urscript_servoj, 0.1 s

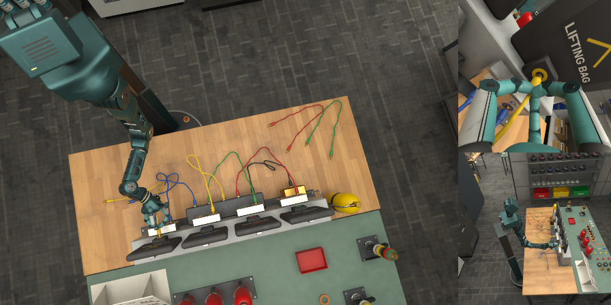R joints 45 3 104 48 -78 21, 511 -255 262, 85 -41 -34, -22 -85 47, 3, tips 0 -12 138, 2 1 132, -13 7 138. Torso joints 813. Base. Camera 571 113 1482, -11 9 -99, 62 78 0
servoj([0.7886, 0.0505, 1.8206, 0.8404, -1.3619, 0.3581])
rq_move(250)
set_thumb([0.000, -0.012, 0.138])
set_index([0.002, 0.001, 0.132])
set_middle([-0.013, 0.007, 0.138])
set_torso([0.813])
set_base([0.000, 0.000, 0.0000])

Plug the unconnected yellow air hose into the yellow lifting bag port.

servoj([0.7749, 0.0864, 1.7661, 0.8369, -1.3387, 0.3512])
rq_move(223)
set_thumb([0.000, 0.013, 0.115])
set_index([-0.019, -0.011, 0.107])
set_middle([0.018, -0.011, 0.103])
set_base([0.000, 0.000, 0.0003])
